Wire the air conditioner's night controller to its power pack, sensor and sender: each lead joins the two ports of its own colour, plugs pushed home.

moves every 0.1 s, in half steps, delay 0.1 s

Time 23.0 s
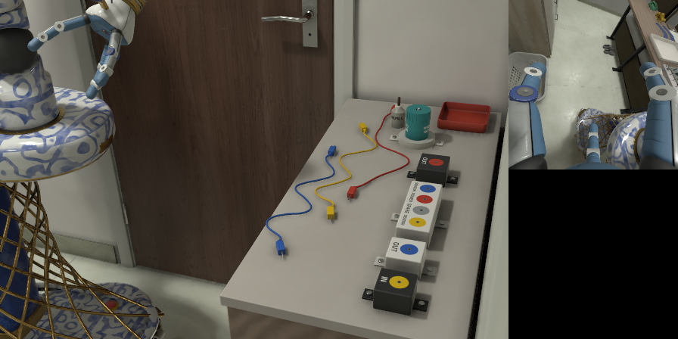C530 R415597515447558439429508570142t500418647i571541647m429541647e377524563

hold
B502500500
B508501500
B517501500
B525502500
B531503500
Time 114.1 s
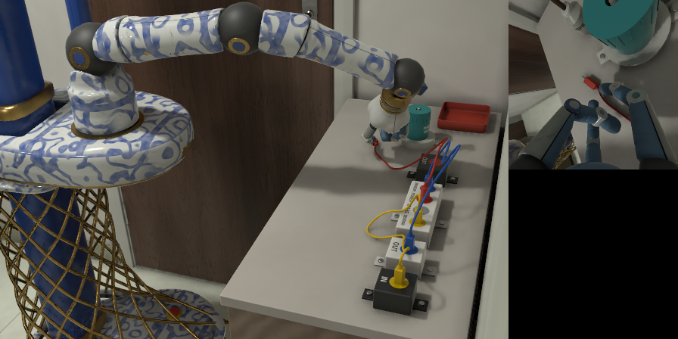C530 R560668581493578562509563423029t500528603i517510646m483510647e488591544

hold
R498506523500498500500
R496514544498496499500
R497522536
R499522517
R500518504
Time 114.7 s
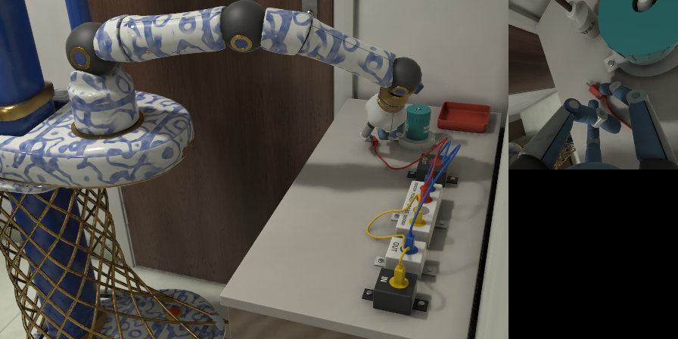C530 R559671587492578561511562422029t500528602i517510646m483510647e489591546

R499510502
R499504502
hold
hold
hold
Rm501500500
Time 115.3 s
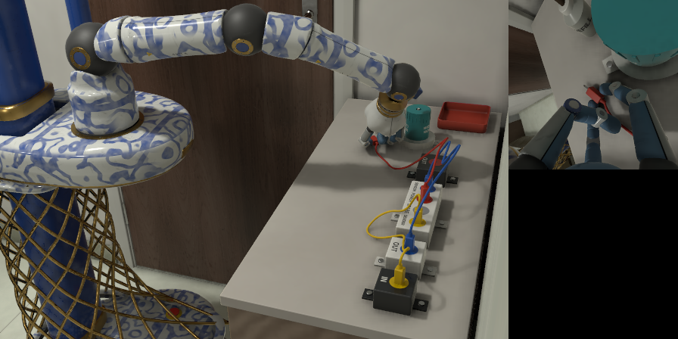C530 R559673588492578562510562422029t500528602i517510646m483510647e489592547

hold
hold
hold
Ri498499500m501499500
Ri489493495m512493494
Ri487493493m513493493
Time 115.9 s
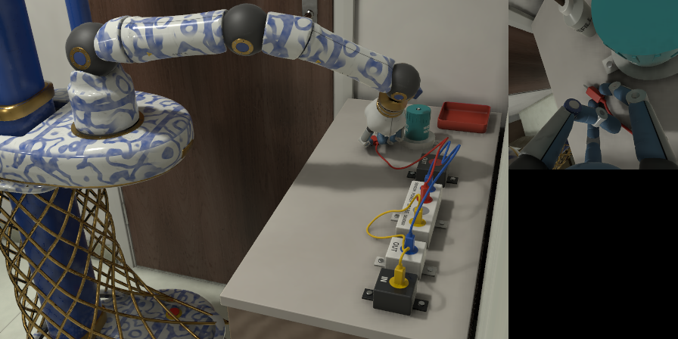C530 R559673588492578562511562422027t500528602i516509646m485509646e489592547

Ri488493493m512493493
Ri486495493m514495493
Ri485498493m514497493
hold
Ri485500493m514499493
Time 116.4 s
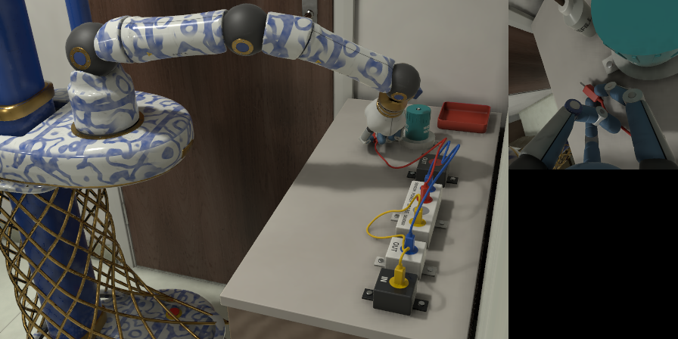C530 R559673588492578562511562422020t500528603i513504644m488502644e489592547

Rt500499497
hold
hold
hold
R496472498
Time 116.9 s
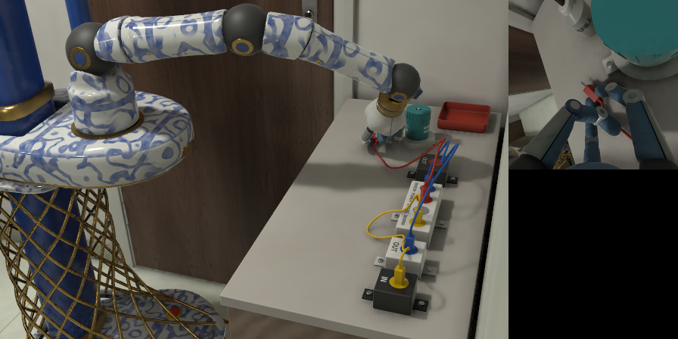C530 R559673588492578562511562422019t500527600i512505644m488503644e489592547

R493448497499498497500
R487442494492490488500
R484448493485484480500
R478456490482480477500
R475464487483480475500
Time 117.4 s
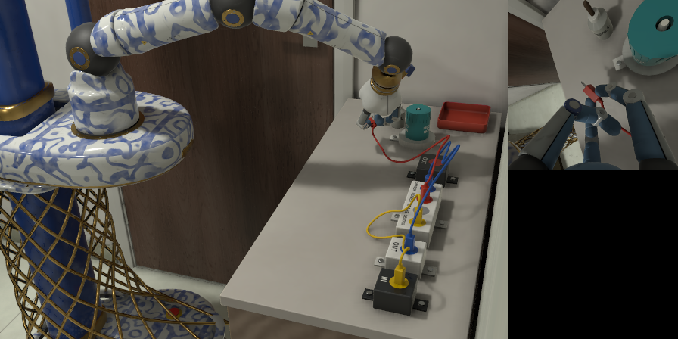C530 R557661586496583555523554419019t500527600i512505644m488503644e485578546

R474470484483480475500
R472474483481480474500
R471478481481482474500
R472482479480482476500
R477484474480484476500
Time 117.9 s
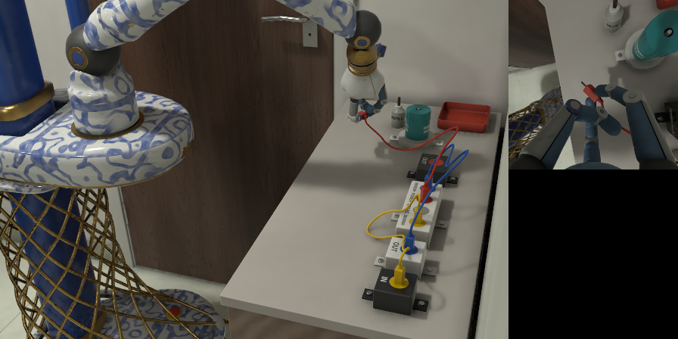C530 R549655581510591541549531418019t500527600i512505644m488503644e475559545

R479486473479484473500
R484488471479484473500
R490490469478484475500
R495494467478486475500
R502494466479486473500
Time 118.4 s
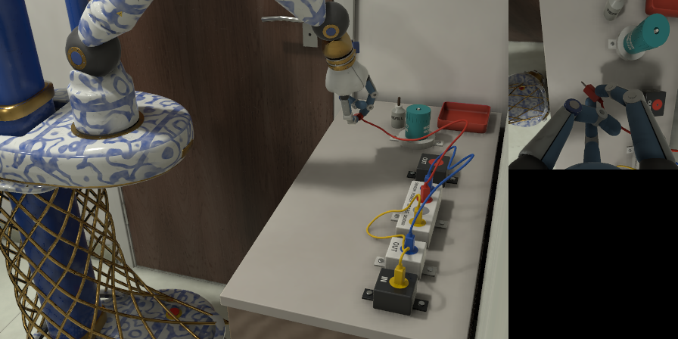C530 R546652573528593525565501424019t500527600i512505644m488503644e465546546

R509496465478488475500
R516496465477488474500
R520498470477488474500
R522498470477488474500
R527498470474490475500
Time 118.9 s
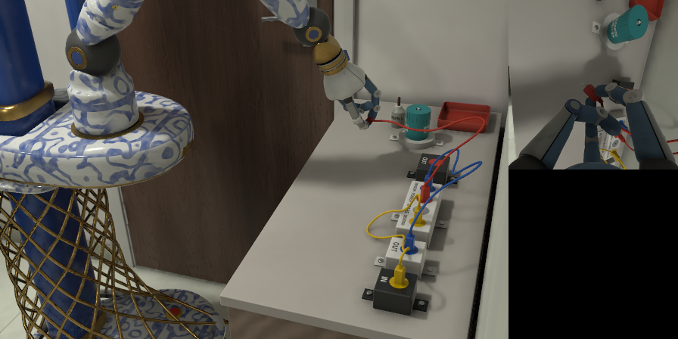C530 R550651563548587511570470435019t500527600i512505644m488502644e461541549

R530498472472492474500
R534498474471492476500
R538498473471492476500
R545498474470494478500
R550500472470496480500
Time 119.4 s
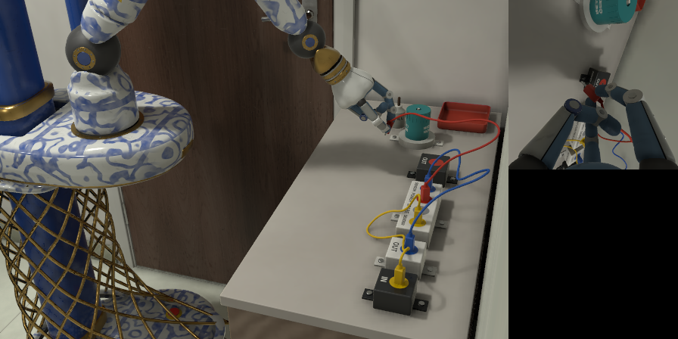C530 R560650555566575496565440453019t500527600i512505644m488502644e464542562

R557502471466496483500
R561504471465496484500
R565512472466498487500
R562520473469500491500
R549526483481500494500e537566549
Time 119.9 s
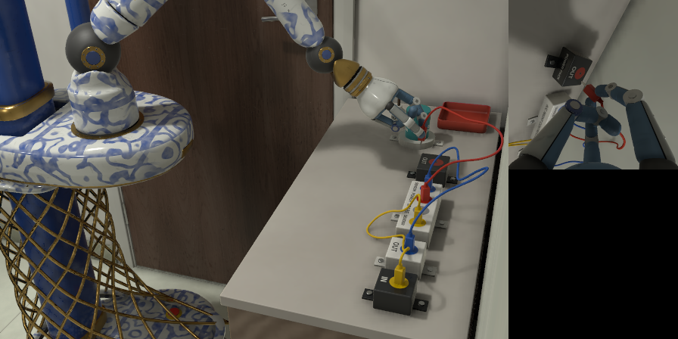C530 R576652547576562479557421476019t500527600i512505644m488502644e475553580

R531526490491500496500e525548527
R513516495
hold
hold
hold
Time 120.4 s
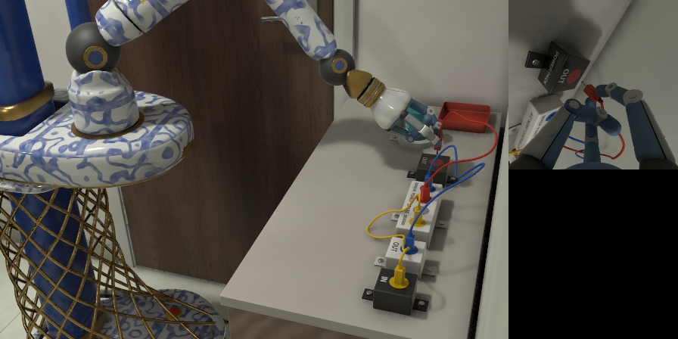C530 R582656545577558475555419481019t500527600i512505644m488502644e481563586

hold
hold
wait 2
R498510499495500502500
R498520499490500502500
R500516500
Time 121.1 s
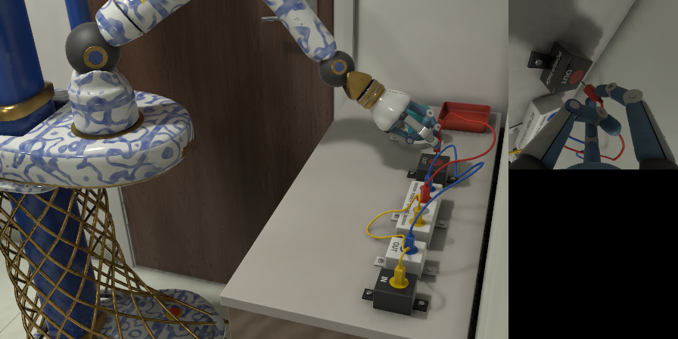C530 R582657545577558473556419483019t500527600i512505644m488502644e481564587

R500510500
R498506499
R500506500
R500506500
R500504500
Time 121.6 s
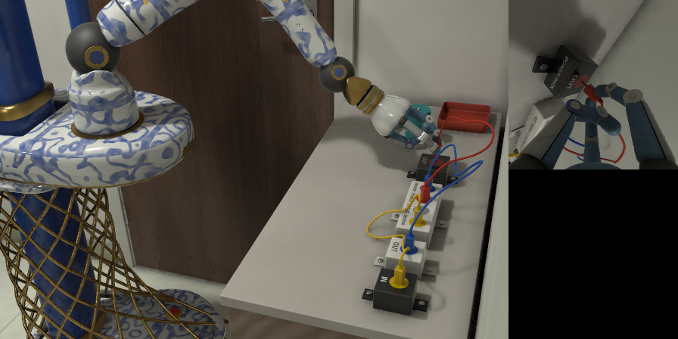C530 R582660545577558472556419485019t500527600i512505644m488502644e482568590

R500502500
hold
hold
R500504500
R500510500497500501500
